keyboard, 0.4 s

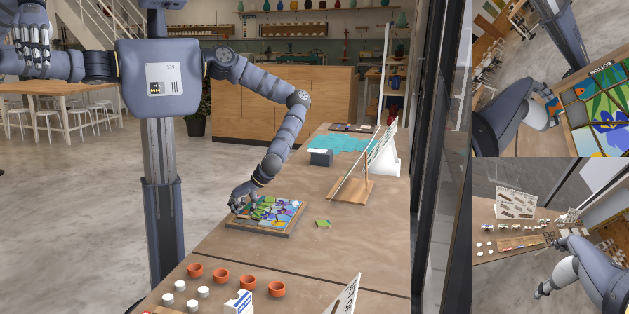R -446 57 958, 0 100 0, 35 0 -94, 96, tips 15 -12 123, 21 106 124, 4 106 125, -13 107 122, -28 104 102. L 20 623 1342, 0 100 0, 97 0 -26, 34, tips 15 -21 124, 24 -70 125, 7 -70 125, -11 -42 57, -22 -41 52. Camera 696, 0 29 96, 100 1 0

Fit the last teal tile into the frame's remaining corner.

L> a15 f20 w34 e7 x15
